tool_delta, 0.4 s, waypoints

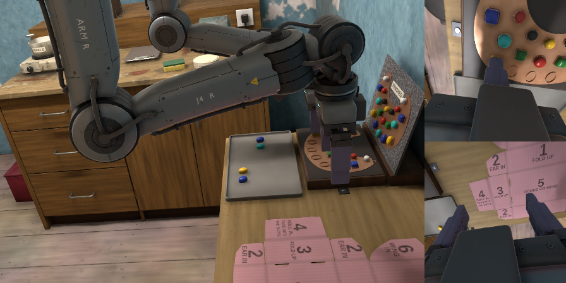R 159 409 631, 0 100 0, -7 0 -100, 94. L 207 553 1017, 1 100 -1, -8 -1 -100, 0. Base. Camera 609, -6 48 88, 99 13 0

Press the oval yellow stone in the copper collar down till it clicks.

R498501499500500500500 L495499496501499498524 B500500500
